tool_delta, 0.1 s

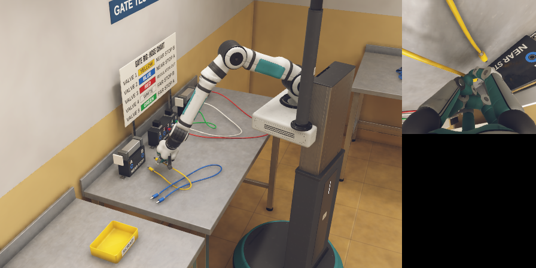R -196 1235 1809, -39 84 38, -60 -55 59, 24, tips 0 25 107, 10 -2 144, -16 -19 79, 4 -9 125, -10 -2 145. Base. Camera 2131, 0 52 86, 100 0 0

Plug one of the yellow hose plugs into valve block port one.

R462526481500505492507t500503493i487500492m504502514r508492485l513501492 B500500500
